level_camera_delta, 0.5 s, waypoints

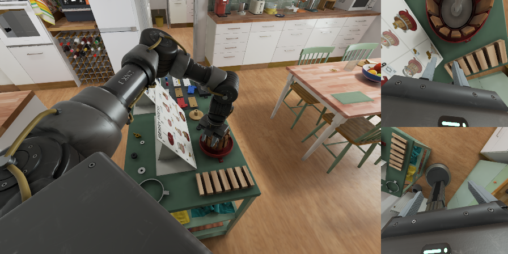R 338 242 -2, 0 100 0, 78 0 -62, 110. L 80 575 460, -13 99 1, 82 11 -57, 38. Base. Head 38 46. Camera 736, 0 72 69, 100 0 0

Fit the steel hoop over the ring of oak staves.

R500500500 L479508477510436506500 B500500500
